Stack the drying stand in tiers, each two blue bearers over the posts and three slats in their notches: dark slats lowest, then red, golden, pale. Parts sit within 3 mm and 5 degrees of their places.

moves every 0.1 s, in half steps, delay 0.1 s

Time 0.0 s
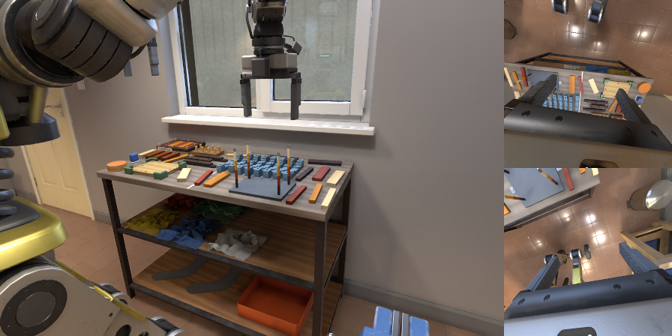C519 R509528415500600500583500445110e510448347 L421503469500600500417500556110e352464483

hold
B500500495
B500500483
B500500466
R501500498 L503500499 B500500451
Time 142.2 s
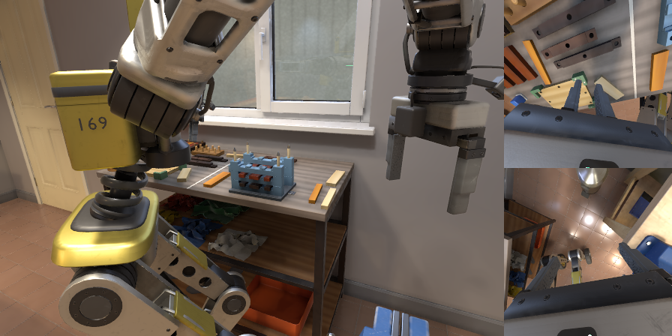C519 R558545346500600500522500402110e512466296 L433572551486599491551499414025e393502504

L438538576503472499500
L439538577503472499500e528524526
L441540573503476497500
L449540564503480499500
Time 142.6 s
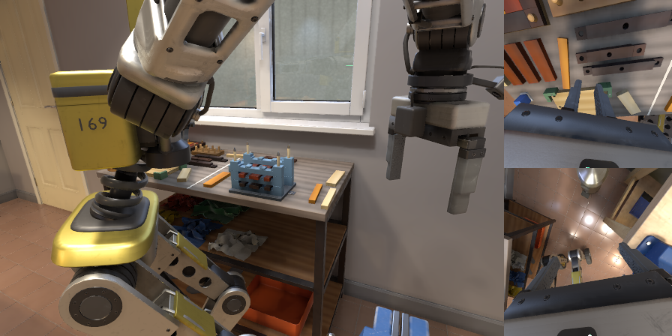C519 R558545346500600500522500402110e512466296 L419580567489599489567499426025e398506508

L461538551503482499500
L478530534503488499500
L490522520
L496514509
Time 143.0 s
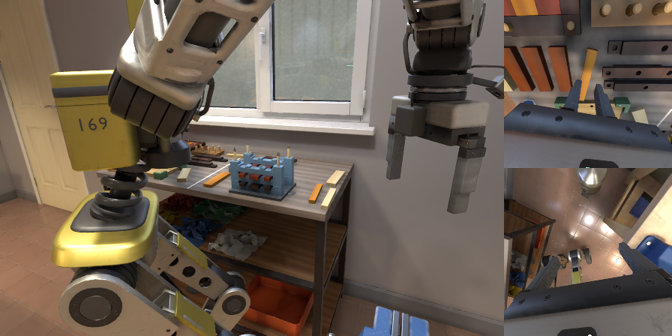C519 R558545346500600500522500402110e512466296 L411588577491599489575499434025e406511514

hold
L502502501
hold
hold
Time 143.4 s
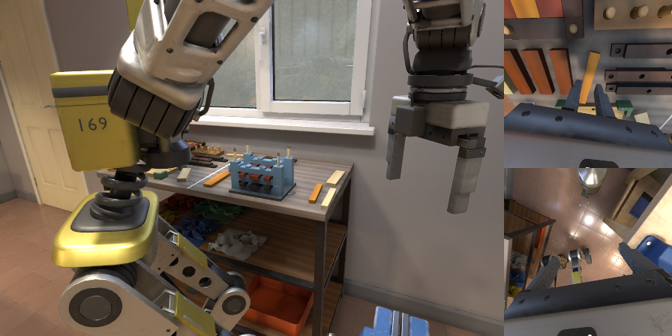C519 R558545346500600500522500402110e512466296 L410589577491599489575500434025e408512515

L501500498500498500500
hold
hold
L500512500
L500524500
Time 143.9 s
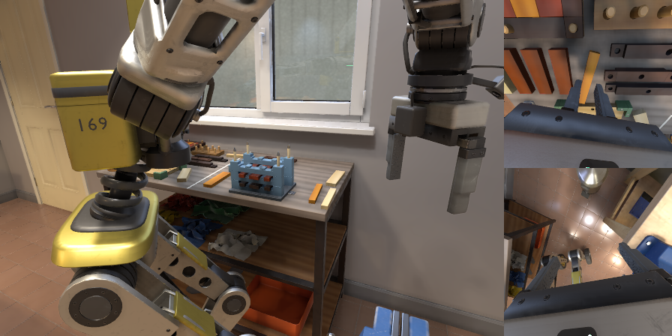C519 R558545346500600500522500402110e512466296 L410589577491599489576500435025e408512515

L501534503
L502538501
L500532500
L500520500
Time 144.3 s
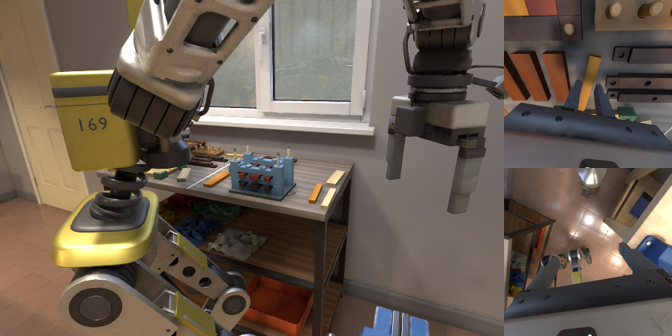C519 R558545346500600500522500402110e512466296 L411596577491599489576500435025e410515516

hold
L502502501
hold
L500500500500500500475
